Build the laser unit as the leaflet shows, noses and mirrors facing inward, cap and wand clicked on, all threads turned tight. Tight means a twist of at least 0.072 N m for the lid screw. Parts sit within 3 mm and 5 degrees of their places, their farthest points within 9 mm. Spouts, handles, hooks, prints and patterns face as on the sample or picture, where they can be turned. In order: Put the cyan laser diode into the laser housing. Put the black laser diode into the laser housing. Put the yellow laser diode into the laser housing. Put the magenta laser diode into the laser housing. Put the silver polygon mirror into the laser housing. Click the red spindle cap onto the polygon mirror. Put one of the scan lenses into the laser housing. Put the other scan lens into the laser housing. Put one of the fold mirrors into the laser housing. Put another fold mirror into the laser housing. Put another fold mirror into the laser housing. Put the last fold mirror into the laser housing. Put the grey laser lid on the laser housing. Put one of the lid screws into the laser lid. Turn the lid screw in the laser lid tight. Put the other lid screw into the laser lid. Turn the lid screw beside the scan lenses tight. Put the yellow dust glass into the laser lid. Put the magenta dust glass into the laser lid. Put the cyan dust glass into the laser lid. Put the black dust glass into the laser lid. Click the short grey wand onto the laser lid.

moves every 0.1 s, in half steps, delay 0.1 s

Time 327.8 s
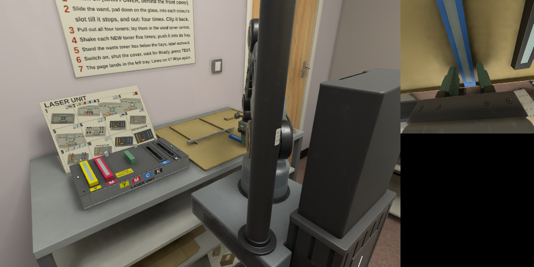C525 R548625486500600500581500559038e545509434

R500502500
hold
R500500500500500500492
hold
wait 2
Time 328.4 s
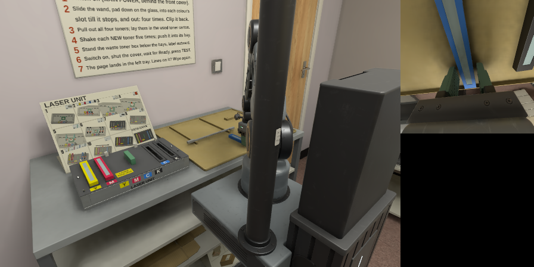C525 R548626486500600500581500559031e545509434

R500500500500500500492
hold
R500500500500500500492
hold
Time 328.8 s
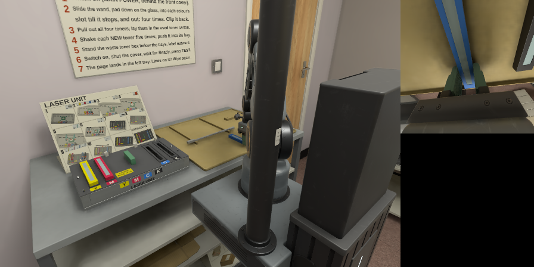C525 R548626486500600500581500559025e545509434

R500500500500500500492
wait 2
R500490500
R500476500
R500448500
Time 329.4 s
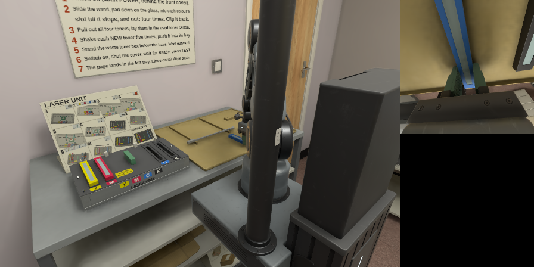C525 R548624486500600500581500559025e545508432

R498426500
R492414496
R482414492
R456438481
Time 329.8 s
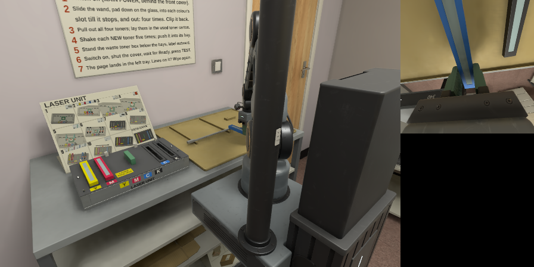C525 R547608485500600501581500559025e543502419

R431466467
R413486459
R403496453
R397502452
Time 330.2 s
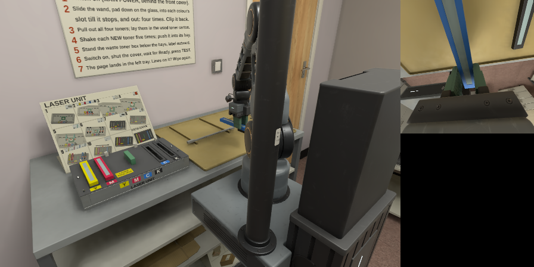C525 R532601478500600501581500559025e539499410

R397502452
R399502454
R399502454
R399502454
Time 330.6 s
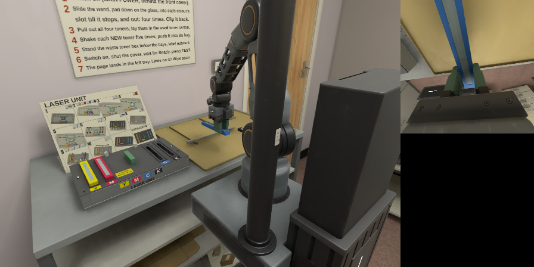C525 R510601467500600500581499559025e536499406

R399500454
R397500452
R397502452
R399502454
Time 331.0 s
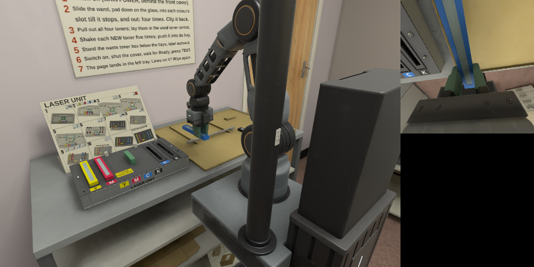C525 R488601457500600500581500559025e530499406

R399502454
R397502452
R399504454
R407512457
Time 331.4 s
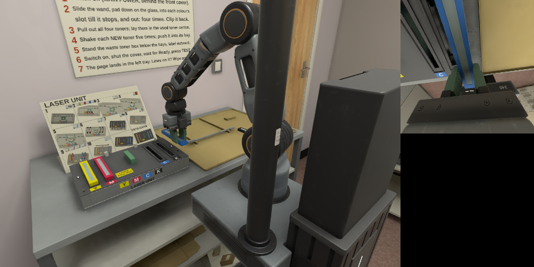C525 R466601446500600500581500559025e520502407

R423522465
R450532477
R474536488
R490526498
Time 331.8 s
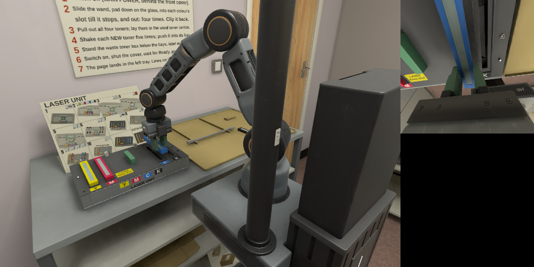C525 R452606439500600500581500559025e511505409

R498512500
R500504500
hold
hold
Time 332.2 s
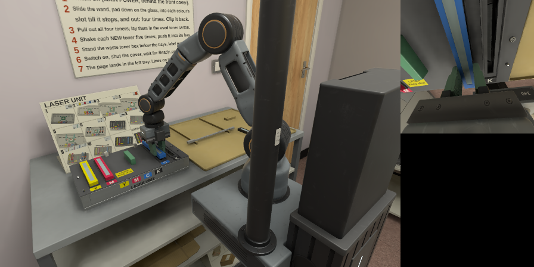C525 R451609439500600500581500559025e510506409

hold
R500502500
R500506500
R500512500
R500514500
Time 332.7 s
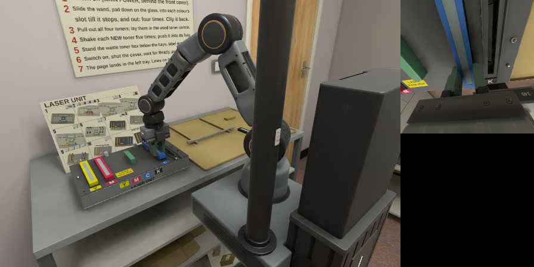C525 R451610439500600500581500559025e509506410

R500512500
R500506500
hold
hold
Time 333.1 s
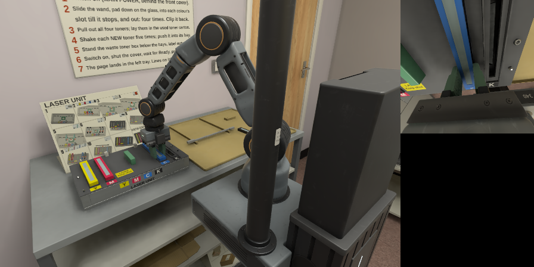C525 R451612439500600500581500559025e509507410

R500502500500500500510
R500502500500500500505
hold
hold
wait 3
